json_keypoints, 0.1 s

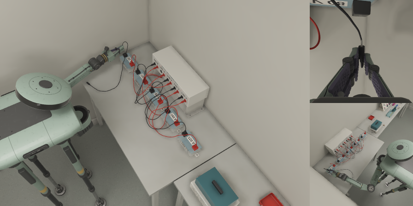R 745 503 152, 97 22 -4, -22 98 -1, 10. Base. Camera 164 -962 1669, 29 49 -82, 86 -52 0
{"arm": {"points": [628.2, 476.7, 157.4, 748.6, 488.1, 152.6, 741.9, 517.8, 152.3]}, "base": [0.0, 0.0, 0.000]}

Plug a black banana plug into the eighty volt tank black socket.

{"arm": {"points": [641.7, 479.4, 128.0, 761.2, 494.3, 128.6, 757.1, 513.8, 128.3]}}
